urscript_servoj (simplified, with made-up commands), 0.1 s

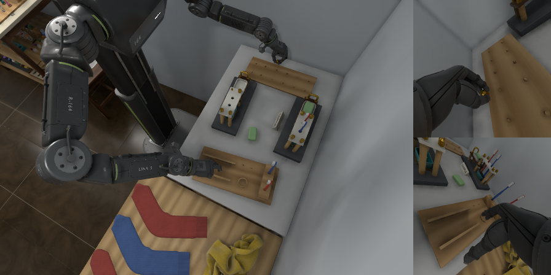R joints 78 62 -128 103 18 -14 64, 443 -266 121, 0 0 -100, 82 57 0, 81, tips 13 -11 103, 20 89 104, 5 89 105, -8 34 56, -18 33 50. L joints 2 27 -1 80 17 -46 18, 491 399 51, 0 0 -100, -96 -29 0, 6, tips 13 -29 104, 20 -47 105, 5 -50 105, -8 -34 48, -18 -34 44. Torso joints 924. Base. Camera 613 -443 978, -25 32 -92, 88 46 -8
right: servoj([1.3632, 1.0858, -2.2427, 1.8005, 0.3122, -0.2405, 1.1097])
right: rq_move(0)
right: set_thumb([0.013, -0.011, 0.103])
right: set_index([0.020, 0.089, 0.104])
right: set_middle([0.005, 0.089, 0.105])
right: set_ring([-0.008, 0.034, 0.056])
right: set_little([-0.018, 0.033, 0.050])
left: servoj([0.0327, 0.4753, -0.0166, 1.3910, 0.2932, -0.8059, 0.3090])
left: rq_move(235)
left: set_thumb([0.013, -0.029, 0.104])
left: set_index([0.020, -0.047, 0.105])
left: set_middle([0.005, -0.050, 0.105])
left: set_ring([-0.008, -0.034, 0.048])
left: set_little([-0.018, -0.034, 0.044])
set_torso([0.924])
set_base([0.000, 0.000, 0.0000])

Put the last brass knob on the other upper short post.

right: set_index([0.020, 0.089, 0.105])
right: set_little([-0.017, 0.033, 0.050])
left: servoj([-0.0509, 0.5263, -0.0273, 1.6552, 0.3507, -0.9505, 0.2886])
left: rq_move(255)
left: set_thumb([0.014, -0.039, 0.100])
left: set_index([0.018, -0.041, 0.103])
left: set_middle([0.005, -0.045, 0.103])
left: set_ring([-0.009, -0.035, 0.048])
set_base([0.000, 0.000, -0.0001])
